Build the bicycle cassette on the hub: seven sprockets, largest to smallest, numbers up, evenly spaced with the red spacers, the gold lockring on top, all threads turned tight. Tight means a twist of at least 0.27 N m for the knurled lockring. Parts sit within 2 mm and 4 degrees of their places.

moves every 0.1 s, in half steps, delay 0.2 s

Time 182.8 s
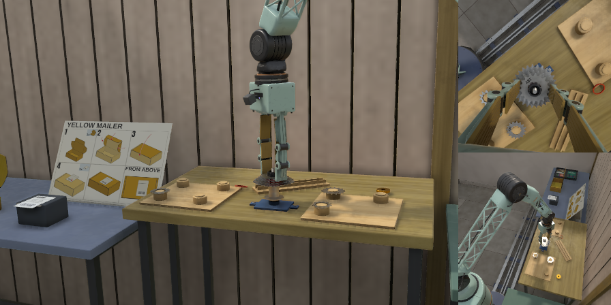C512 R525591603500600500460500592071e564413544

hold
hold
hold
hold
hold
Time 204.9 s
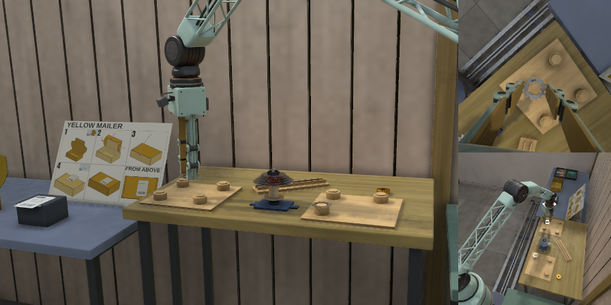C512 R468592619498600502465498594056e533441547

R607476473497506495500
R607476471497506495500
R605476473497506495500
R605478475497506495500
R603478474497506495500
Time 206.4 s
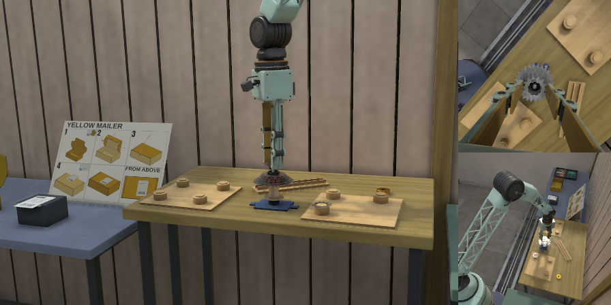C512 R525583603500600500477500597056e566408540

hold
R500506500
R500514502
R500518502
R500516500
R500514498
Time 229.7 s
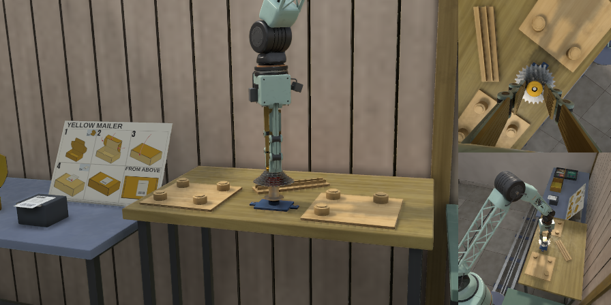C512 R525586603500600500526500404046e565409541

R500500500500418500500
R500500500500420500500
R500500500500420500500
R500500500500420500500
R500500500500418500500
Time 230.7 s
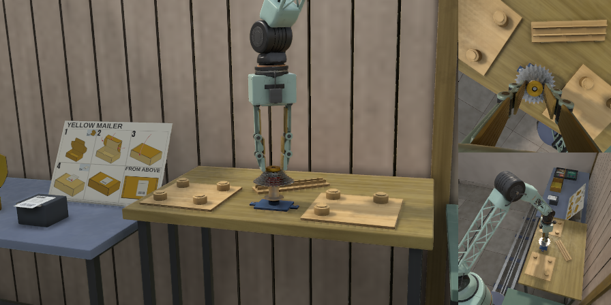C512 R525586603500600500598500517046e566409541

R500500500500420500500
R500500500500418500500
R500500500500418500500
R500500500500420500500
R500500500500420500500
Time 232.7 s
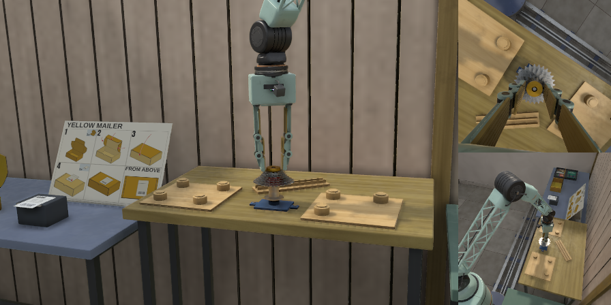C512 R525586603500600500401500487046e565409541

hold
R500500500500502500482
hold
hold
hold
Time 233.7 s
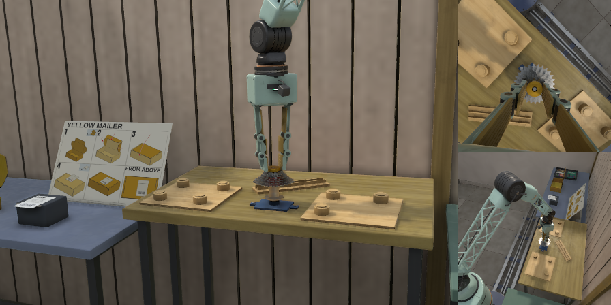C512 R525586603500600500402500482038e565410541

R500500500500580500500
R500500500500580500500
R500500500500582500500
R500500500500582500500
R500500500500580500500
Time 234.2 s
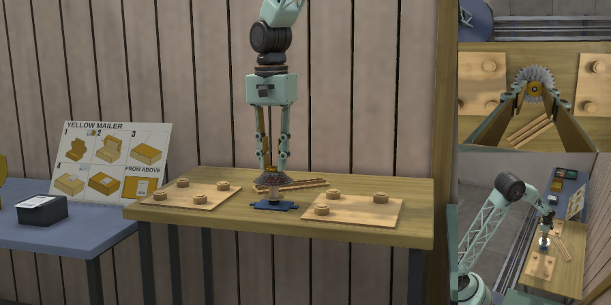C512 R525586603500600500422500563038e565409541

R500500500500582500500
R500500500500582500500
R500500500500580500500
R500500500500580500500
R500500500500582500500
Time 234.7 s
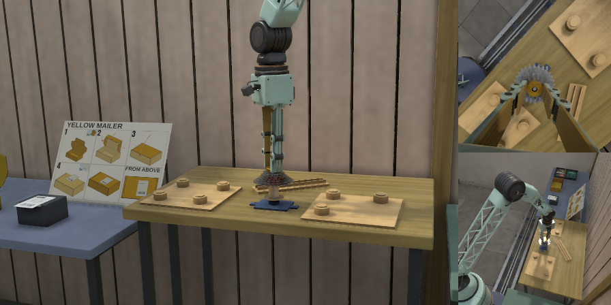C512 R525586603500600500488500599038e565409541

R500500500500582500500
R500498500500580500500
R500498500500580500500
R500498500500582500500
R500498500500582500500
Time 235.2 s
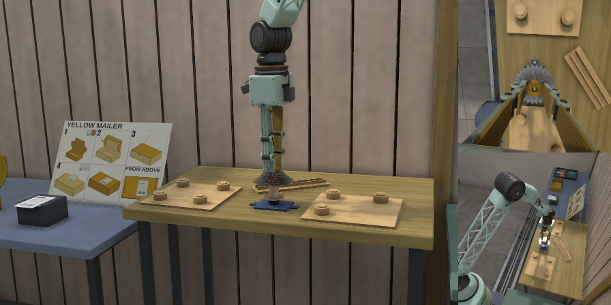C512 R525586603500600500561500580038e565409541

R500498500500580500500
R500498500500582500500
R500498500500582500500
R500498498500582500500
R500498498500580500500
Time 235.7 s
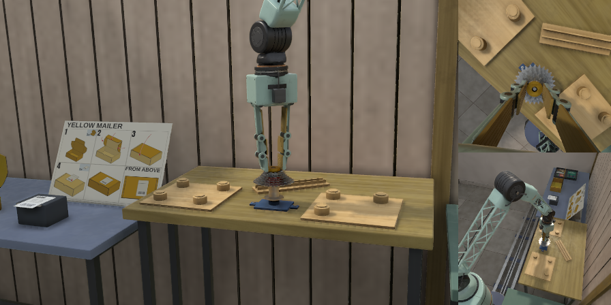C512 R525586604500600500599500514038e565409541

R500498500500580500500
R500498500500582500500
R500498500500582500500
R500498500500580500500
R500498500500580500500
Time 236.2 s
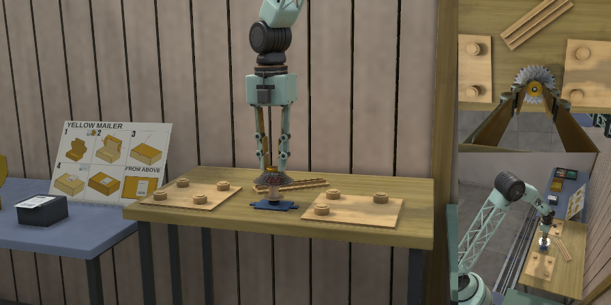C512 R525586604500600500585500447038e565409541

R500498500500580500500
R500498500500582500500
R500498500500582502500
R500498500500580502500
R500498500500582500500
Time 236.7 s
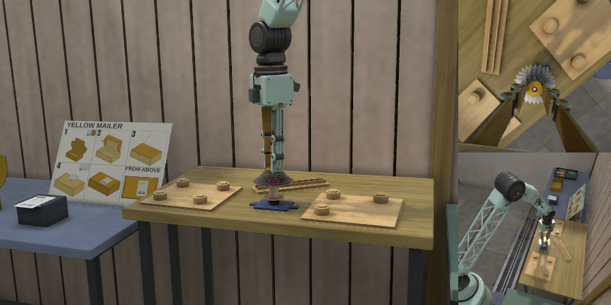C512 R525586603500600500523500403038e565410541

R500498500500582498500
R500498500500580500500
R500498500500582502500
R500498500500578502500
R500498500500550500500
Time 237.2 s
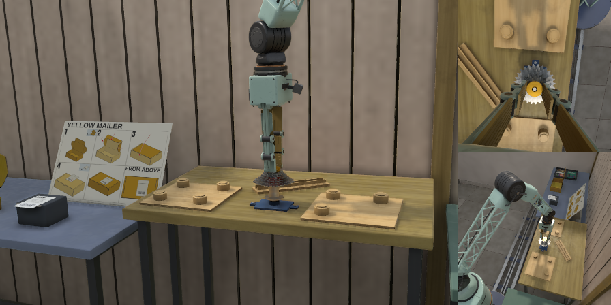C512 R525586603500600500449500414038e565410541

R500498500500518500500
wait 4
R500496500
hold
hold
R500496500500500500510
R500496500500500500508
hold
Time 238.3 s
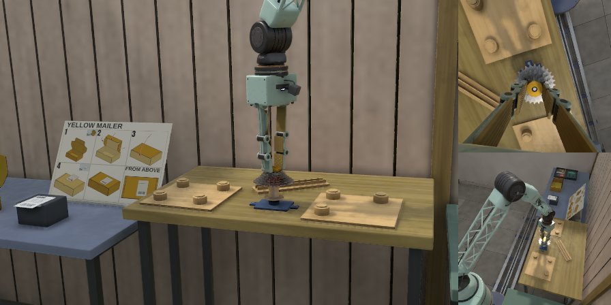C512 R525586603500600500426500433038e565409541

hold
R500500500500484500500
R500502500500452500500
R500500500500428500500
R500500500500420500500
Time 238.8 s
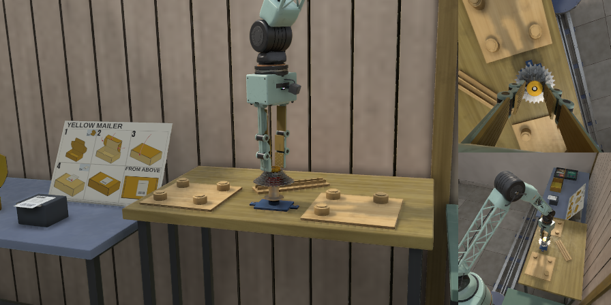C512 R525585603500600500432500426046e566409541

R500500500500418500500
R500500500500418500500
R500500500500420500500
R500500500500420500500
R500500500500418500500
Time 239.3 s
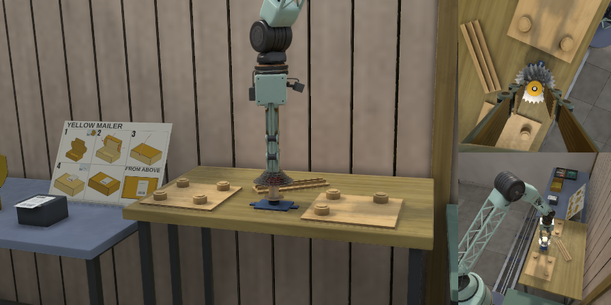C512 R525585603500600500495500400046e566409541

R500500500500418500500
R500500500500420500500
R500500500500420500500
R500500500500418500500
R500500500500418500500
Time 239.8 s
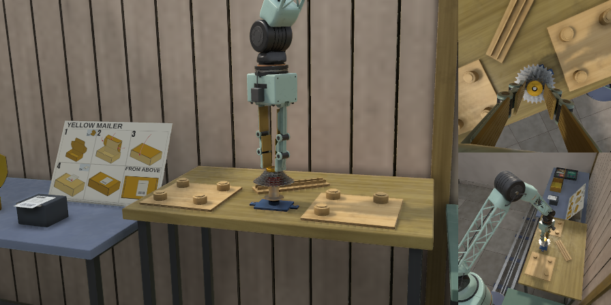C512 R525585603500600500571500430046e566409541

R500500500500420500500
R500500500500420500500
R500500500500418500500
R500500500500418500500
R500500500500420500500
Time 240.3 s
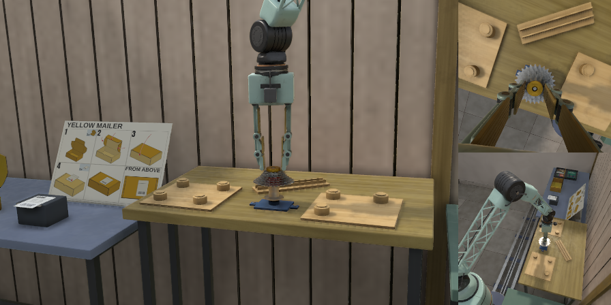C512 R525585603500600500600500492046e566409541

R500500500500420500500
R500500500500418500500
R500500500500420500500
R500500500502420500500
R500500500502420500500
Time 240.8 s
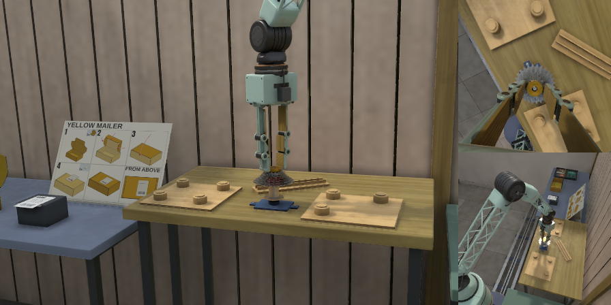C512 R525585603500600500576500565046e566409541

R500500500500418500500
R500500500500418500500
R500500500500418500500
R500500500500420500500
R500500500500420500500
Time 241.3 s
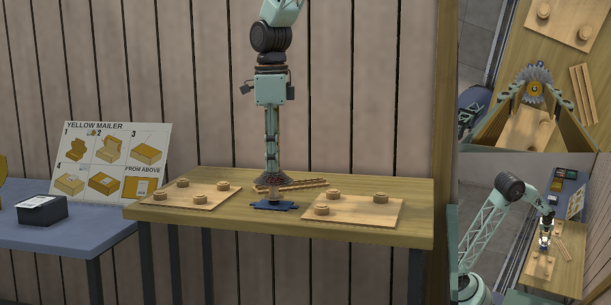C512 R525585603500600500502500600046e566409541

R500500500500418500500
R500500500500418500500
R500500500500420500500
R500500500500420500500
R500500500500420500500
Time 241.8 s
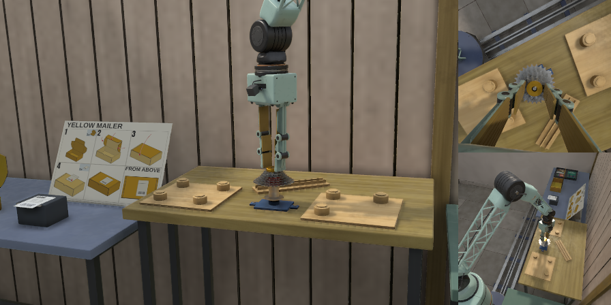C512 R525585603500600500437500578046e566409541

R500500500500418500500
R500500500500420500500
R500500500500418500500
R500500500500418500500
R500500500500440500500
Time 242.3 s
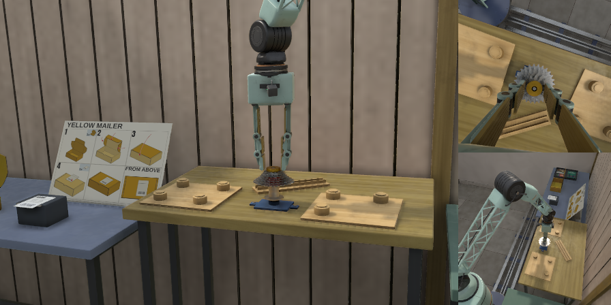C512 R525585603500600500401500512046e565409541

hold
R500500500500496500500
R500500500500500500482
hold
hold
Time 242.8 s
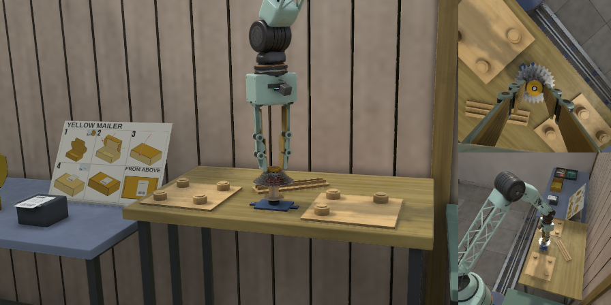C512 R525585604500600500405500469046e565409541

hold
hold
R500500500500522500500
R500500500500556500500
R500500500500576500500
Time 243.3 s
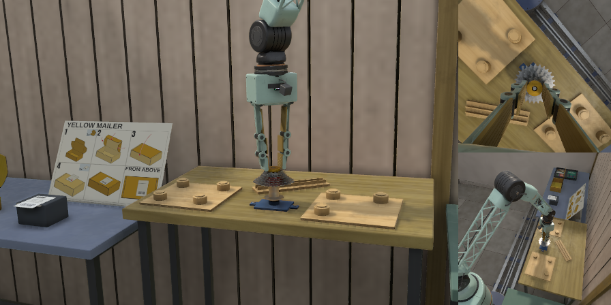C512 R525585604500600500405500469038e565409541

R500500500500580500500
R500500500500580500500
R500500500500580500500
R500500500500582500500
R500500500500582500500
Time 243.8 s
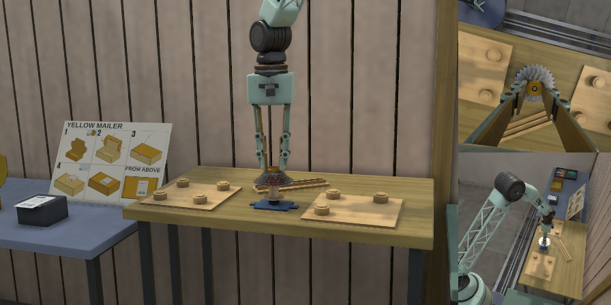C512 R525585604500600500406500534038e566409541

R500500500500580500500
R500500500500580500500
R500500500500582500500
R500500500500582500500
R498500500500580500500
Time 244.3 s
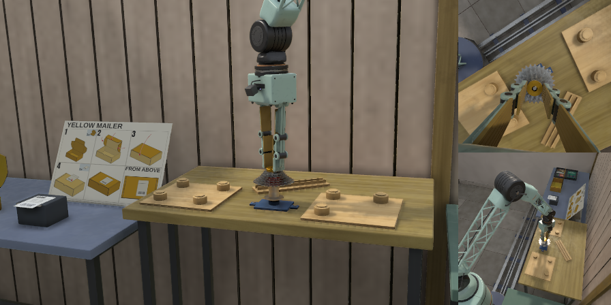C512 R525585603500600500457500590038e566409541

R498500500500580500500
R500500500500582500500
R500500500500582500500
R500500500500580500500
R500500500500580500500
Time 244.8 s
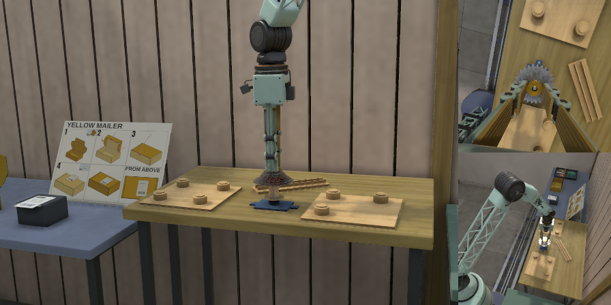C512 R525585603500600500533500595038e566409541

R500500500500582500500
R500500500500582500500
R500500500500580500500
R500500500500580500500
R500500500500582500500
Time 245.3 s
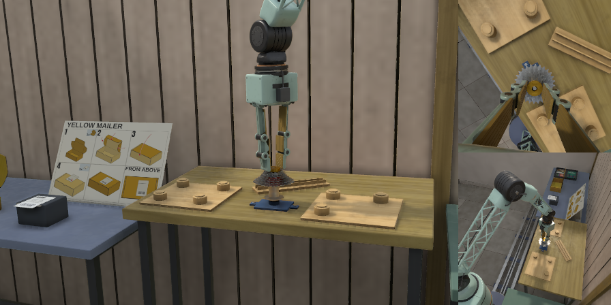C512 R525585603500600500593500538038e566409541

R500500500500582500500
R500500500500580500500
R500500500500580500500
R500500500500582500500
R500500500500582500500
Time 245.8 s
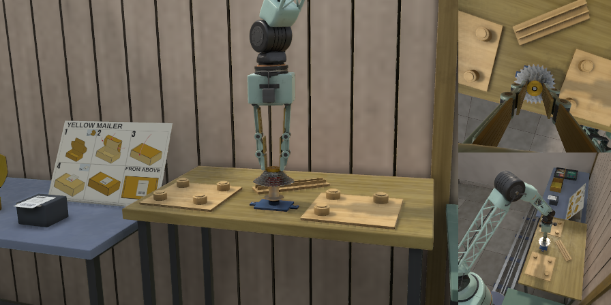C512 R525585603500600500595500470038e566409541

R500500500500582500500
R500500500500580500500
R500500500500580500500
R500500500500582500500
R500500500500582500500
